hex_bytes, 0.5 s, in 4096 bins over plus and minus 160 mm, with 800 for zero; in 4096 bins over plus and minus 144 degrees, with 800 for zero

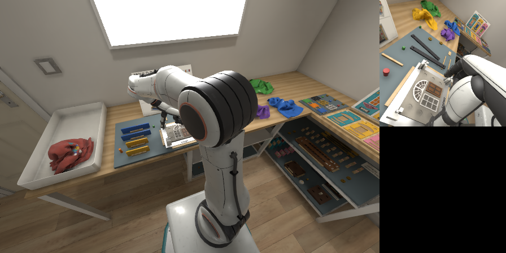R -74 538 526, 0 100 0, 97 0 26, 96, tips 21 -15 175, 22 144 178, 9 62 106, -14 57 93, -30 56 84. Base. Camera 669, 0 74 68, 100 0 0

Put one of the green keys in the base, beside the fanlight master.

8A87257577FD7FE7668A9803938808807715807800800800800800800800800800800800800
